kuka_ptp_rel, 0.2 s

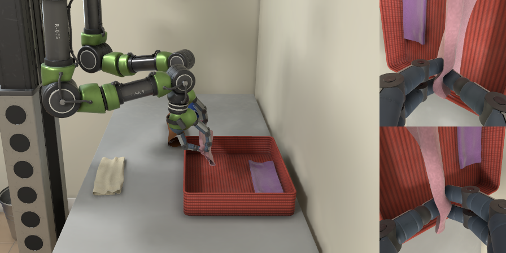R joints -18 -10 110 2 -104 20, 451 -121 977, 58 -1 -82, 82 -1 58, 0, tips 0 -5 141, 12 8 144, -12 9 144. L joints -23 -9 108 2 -104 23, 450 91 977, 57 -1 -82, -82 1 -57, 0, tips 0 6 145, 12 -5 147, -12 -6 147. Torso joints 815. Base. Camera 413 -1471 1587, 0 93 -37, 100 0 0

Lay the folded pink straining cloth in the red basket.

R: PTP_REL {A1 0.91, A2 2.43, A3 -3.30, A4 -0.64, A5 2.60, A6 -1.04}
L: PTP_REL {A1 1.12, A2 2.38, A3 -3.32, A4 -0.79, A5 2.60, A6 -1.31}
L: GRIP(0.1)
